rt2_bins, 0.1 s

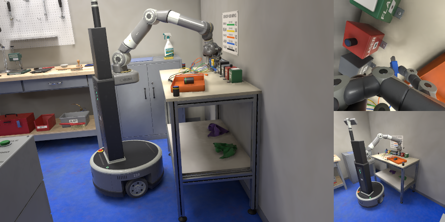R 625 -413 959, 30 10 -95, -94 -12 -31, 7, tips 0 -1 167, 30 -53 61, 0 29 182, -30 -54 60. Base. Camera -406 -2128 1274, 34 89 -30, 93 -37 -8

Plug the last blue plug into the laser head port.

0 128 127 125 135 105 142 255 128 128 128 128 128 128 128 128 128 128 128 128 128 128 128
